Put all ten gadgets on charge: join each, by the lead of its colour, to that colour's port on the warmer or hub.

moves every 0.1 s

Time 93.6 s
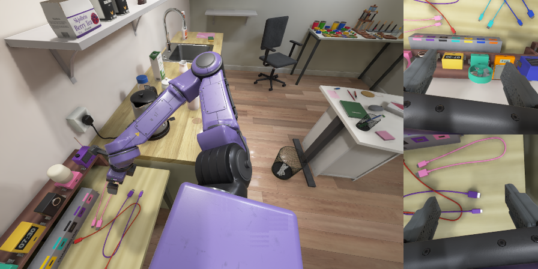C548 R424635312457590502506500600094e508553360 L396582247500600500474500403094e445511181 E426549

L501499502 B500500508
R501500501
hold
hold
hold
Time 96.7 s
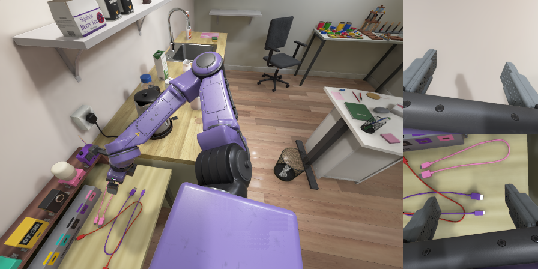C548 R424635312457590503507500600094e509553360 L355555206418511557549564558094e445564109 E426549

L508581364506460453500
Re500499500 L526582371509463452500e571524474
L540575382511467455500e573518480
L550566394511470459500e572509487
L557555406511473464500e569504494
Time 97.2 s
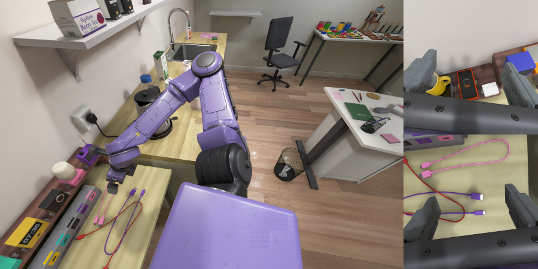C548 R424635312457590503507500600094e508553360 L367585156422558521541524588094e474574099 E426549

L563546420511475467500e566500499
L566538432511477470500e564496503
L566530444510480473500e558493507
L564523455510482476500e553491509
L559517464508485479500e548489512
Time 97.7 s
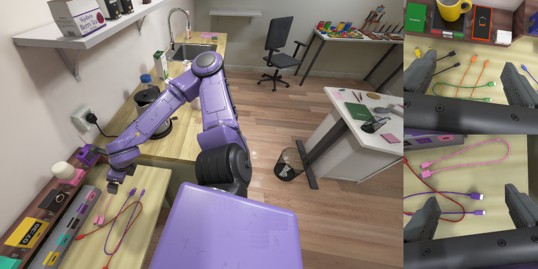C548 R424635312457590503507500600094e508553360 L393599131444582512518497598094e500573100 E426549

L553512471506487483500e540489513
L544508475502491487500e534487513
L534505477497494492500e528489512
L525504479494497495500
L517503483493499497500
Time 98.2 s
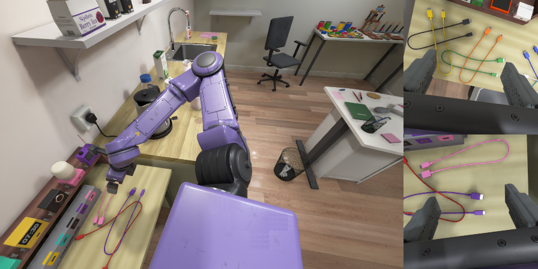C548 R424634312457590503507500600094e508553359 L409602121456589506506496600094e514569105 E426549

L510502488494500498500
L505501493
hold
hold
hold
E503501
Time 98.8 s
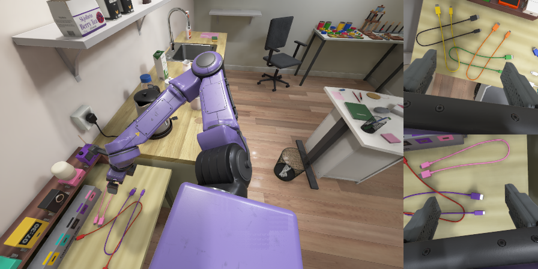C548 R424635312457590503507500600094e508553359 L411602119457590503506500600094e517568107 E426549

E519502
E545504
E578507
E609510
E635513
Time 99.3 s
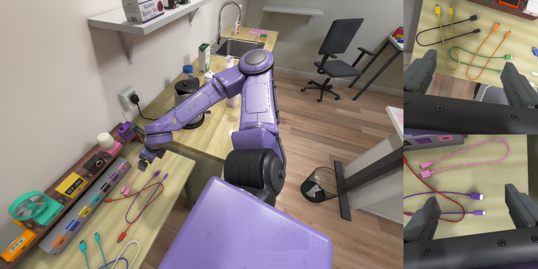C550 R455634334460590516538500592094e550552352 L381601155460590516538500592094e477567109 E444550

E654515
E665516
E668516
E661515
E645514
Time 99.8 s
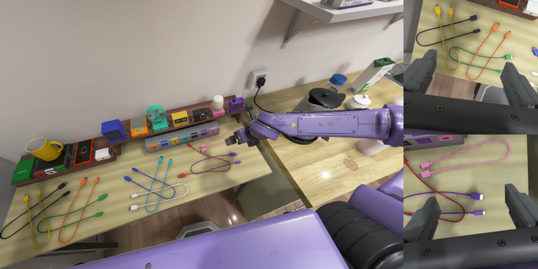C554 R550632336486590541595500532094e626551277 L366600274486590541595500533094e396566172 E493555

E622512
E592509
E557505
hold
hold
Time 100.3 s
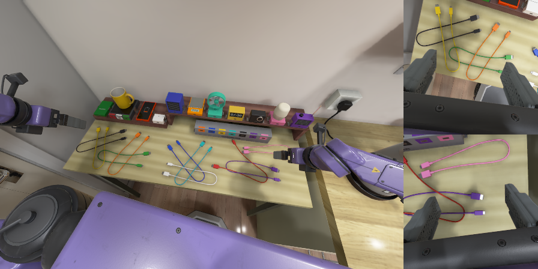C557 R587632311503590543600500493094e634550227 L394599324503590543600500494094e381565218 E516557

hold
hold
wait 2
R507500496500501500460 L506503500499498500460
R514501493500501500460 L513506501496495500460
R526502487500502500460 L524510502493491500460
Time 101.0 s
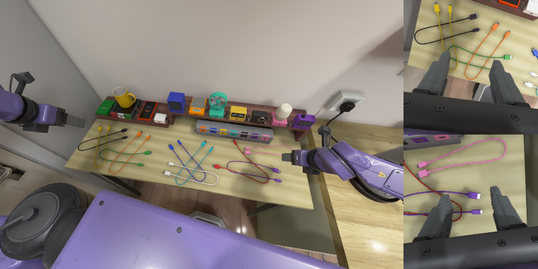C557 R590632309503590543600500492054e635551223 L397600325502591541600500496049e381564220 E516557

R534502483500503500473e507554447 L532512503490488500470
R539503480500503500500e500584437 L538515503488486500500
R541503478500503500500e488597436 L541517503487484500500
R544504476500504500500e476589442 L543518504487483499500
R548505473499504499500 L544519504486482498500
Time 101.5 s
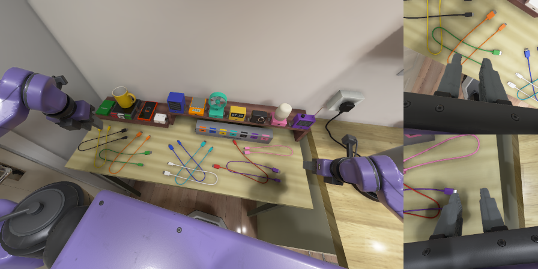C557 R605633301504590544599501488028e633582201 L412607327495597525599500517028e375560237 E516557

R547505474499504499500 L546520504486482496500
R542504477 L548521503486481496500
R533503482 L552522502488480496500
R524502487500502499500 L555523499489479496500
R516501492 L557523496493478497500
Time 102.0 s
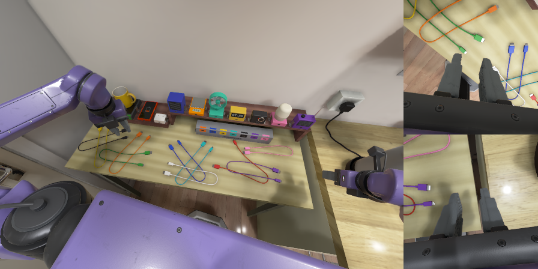C557 R620634293506590543599501485028e624595187 L433616327497600506590500544028e374564263 E516557

R509500495 L559524493496477498500
R504500498 L560524490499476499500
L561524489501476500500
L562524488502476501500
L562524487502476501500e536529557
